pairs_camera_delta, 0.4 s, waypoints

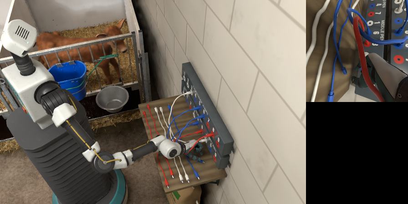R 243 280 1476, 71 64 31, 37 -70 61, 11, tips 15 29 124, 15 65 125, 6 43 74, -10 40 66, -21 40 59. Base. Camera 1350, -5 -67 -74

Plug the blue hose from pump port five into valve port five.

position x=+2 y=+22 z=+25 rotation rx=+0.1 ry=+1.0 rz=+1.1 grip=-1 thumb thumb_x=+0 thumb_y=+0 thumb_z=+0 index index_x=+0 index_y=+0 index_z=+0 middle middle_x=+0 middle_y=+0 middle_z=+0 ring ring_x=+0 ring_y=+0 ring_z=+0 little little_x=+0 little_y=+0 little_z=+0 | base forward=+0 left=+0 turn_left=+0.0
